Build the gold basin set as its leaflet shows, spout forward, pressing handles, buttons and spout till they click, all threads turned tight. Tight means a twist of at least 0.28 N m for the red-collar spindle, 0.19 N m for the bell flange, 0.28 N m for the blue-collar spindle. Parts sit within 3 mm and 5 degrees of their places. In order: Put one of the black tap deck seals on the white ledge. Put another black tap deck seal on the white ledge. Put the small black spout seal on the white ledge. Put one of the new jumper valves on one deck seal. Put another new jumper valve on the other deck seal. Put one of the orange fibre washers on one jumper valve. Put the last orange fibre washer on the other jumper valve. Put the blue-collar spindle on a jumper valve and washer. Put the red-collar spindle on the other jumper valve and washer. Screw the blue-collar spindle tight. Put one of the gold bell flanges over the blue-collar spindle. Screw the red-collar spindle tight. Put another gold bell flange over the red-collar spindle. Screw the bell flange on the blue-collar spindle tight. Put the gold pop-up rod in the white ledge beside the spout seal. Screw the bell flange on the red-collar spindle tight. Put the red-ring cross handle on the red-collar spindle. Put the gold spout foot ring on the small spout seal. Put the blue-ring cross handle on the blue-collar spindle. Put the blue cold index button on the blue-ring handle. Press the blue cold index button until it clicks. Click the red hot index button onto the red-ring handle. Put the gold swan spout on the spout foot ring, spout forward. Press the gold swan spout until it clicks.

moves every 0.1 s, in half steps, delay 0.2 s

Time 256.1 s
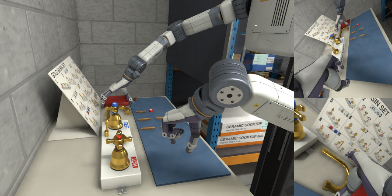C520 R464591469502600498402501480096t515472614i521621614m504622615r488623612l471618591e541504525 L523571358500600500567500426022t515479625i515427625m506457574r490460566l479461560e613548333

R500500500
hold
R500490508
R501476523
R502456542e512462538
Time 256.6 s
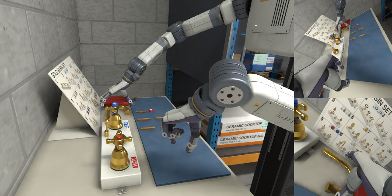C520 R463593468501600498402501480096t515472614i521621614m504622615r488623612l471618591e540505524 L523571358500600500567500426022t515479625i515427625m506457574r490460566l479461560e613548333

R503442559
R504436565
R504436565
R503438559
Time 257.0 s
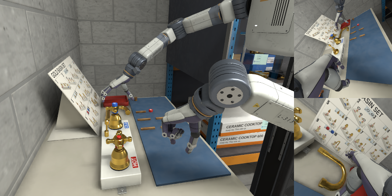C520 R464584477501600498402501480096t515472614i521621614m504622615r488623612l471618591e544497533 L523571358500600500567500426022t515479625i515427625m506457574r490460566l479461560e613548333

R503450548
R502468531
R501484514
R500496503
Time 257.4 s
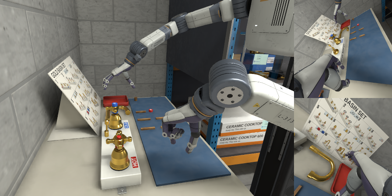C520 R464572488501600498402501480096t515472614i521621614m504622615r488623612l471618591e548491540 L523571358500600500567500426022t515479625i515427625m506457574r490460566l479461560e613548333

hold
hold
hold
R501518484
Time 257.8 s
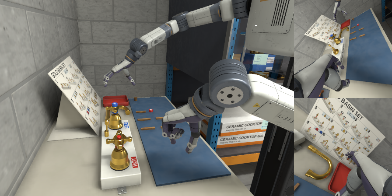C520 R464571489501600498402501480096t515472614i521621614m504622615r488623612l471618591e549490541 L523571358500600500567500426022t515479625i515427625m506457574r490460566l479461560e613548333

R498536466
R497554446
R494560441
R496568435e470538449
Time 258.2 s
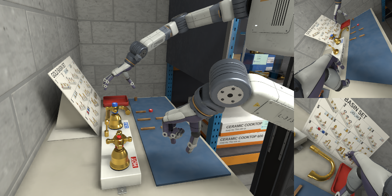C520 R464577483501600498402501480096t515472614i521621614m504622615r488623612l471618591e546494537 L523571358500600500567500426022t515479625i515427625m506457574r490460566l479461560e613548333

R497564438
R497554446
R499542459
R500524476
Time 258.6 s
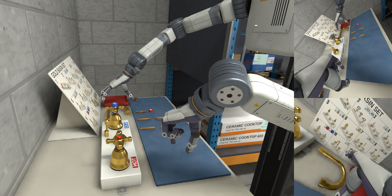C520 R464589471502600498402501480096t515472614i521621614m504622615r488623612l471618591e541502527 L523571358500600500567500426022t515479625i515427625m506457574r490460566l479461560e613548333

hold
hold
hold
R499484516
R500466533
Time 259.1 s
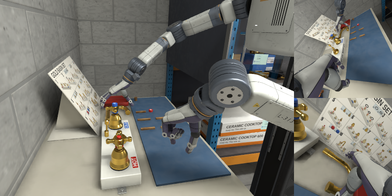C520 R464593468501600498402501480096t515472614i521621614m504622615r488623612l471618591e540504524 L523571358500600500567500426022t515479625i515427625m506457574r490460566l479461560e613548333

R501446552
R503438562
R502432566
R505436563
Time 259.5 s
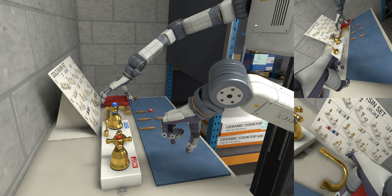C520 R464587473501600499402501480096t515472614i521621614m504622615r488623612l471618591e542500529 L523572358500600500567500426022t515479625i515427625m506457574r490460566l479461560e613548333

R503444554
R501458541e516466527
R501476523
hold
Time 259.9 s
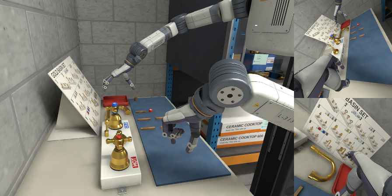C520 R464574486501600498402501480096t515472614i521621614m504622615r488623612l471618591e547493539 L523571358500600500567500426022t515479625i515427625m506457574r490460566l479461560e613548333

hold
hold
hold
R498516485
R498534466
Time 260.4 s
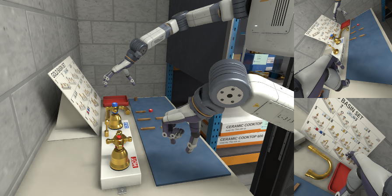C520 R464571489501600498402501480096t515472614i521621614m504622615r488623612l471618591e548490541 L523571358500600500567500426022t515479625i515427625m506457574r490460566l479461560e613548333

R497552446
R495562439
R496568435
R497566438
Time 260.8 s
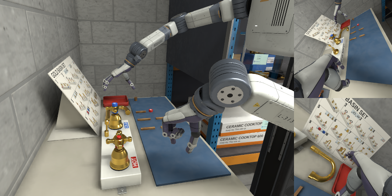C520 R464579482502600498402501480096t515472614i521621614m504622615r488623612l471618591e544495534 L523571358500600500567500426022t515479625i515427625m506457574r490460566l479461560e613548333

R497554446
R499540459
R500524476
hold
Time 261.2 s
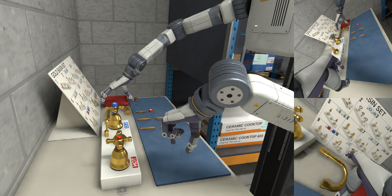C520 R464589471502600498402501480096t515472614i521621614m504622615r488623612l471618591e541502527 L523571358500600500567500426022t515479625i515427625m506457574r490460566l479461560e613548333

hold
hold
R501482517
R502466534
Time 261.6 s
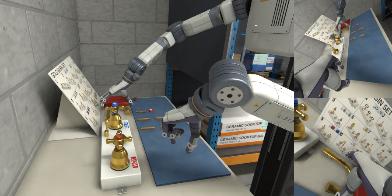C520 R464593468501600498402501480096t515472614i521621614m504622615r488623612l471618591e540505524 L523571358500600500567500426022t515479625i515427625m506457574r490460566l479461560e613548333

R501446552e518458546
R503440559e521454548
R502432566e524448551
R505436563
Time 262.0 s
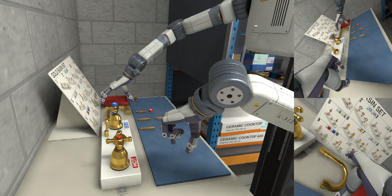C520 R464587473501600498402501480096t515472614i521621614m504622615r488623612l471618591e542501529 L523571358500600500567500426022t515479625i515427625m506457574r490460566l479461560e613548333

R502444555
R501458541
R501476523
hold
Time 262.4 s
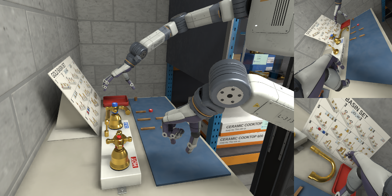C520 R464574486501600498402501480096t515472614i521621614m504622615r488623612l471618591e547492538 L523571358500600500567500426022t515479625i515427625m506457574r490460566l479461560e613548333

R500500500
hold
hold
R499516483
R498534466
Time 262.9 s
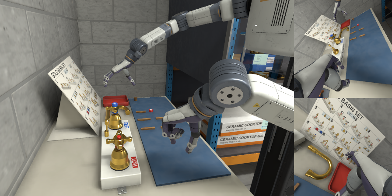C520 R464571489501600498402501480096t515472614i521621614m504622615r488623612l471618591e548490541 L523571358500600500567500426022t515479625i515427625m506457574r490460566l479461560e613548333

R499554448
R497562441
R496566435
R497564438
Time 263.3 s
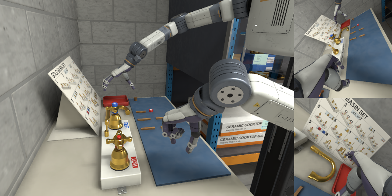C520 R464577483502600498402501480096t515472614i521621614m504622615r488623612l471618591e546494537 L523571358500600500567500426022t515479625i515427625m506457574r490460566l479461560e613548333

R499556448
R499542459e482524463
R499522477
hold
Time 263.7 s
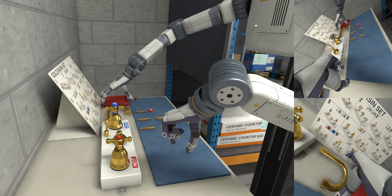C520 R464590471502600498402501480096t515472614i521621614m504622615r488623612l471618591e541502527 L523571358500600500567500426022t515479625i515427625m506457574r490460566l479461560e613548333

R499502499
R500500500
hold
R500490508
R501476523
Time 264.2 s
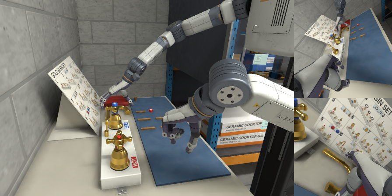C520 R464593468501600498402501480096t515472614i521621614m504622615r488623612l471618591e540504524 L523571358500600500567500426022t515479625i515427625m506457574r490460566l479461560e613548333

R502456542
R502442558
R504434565
R504434565
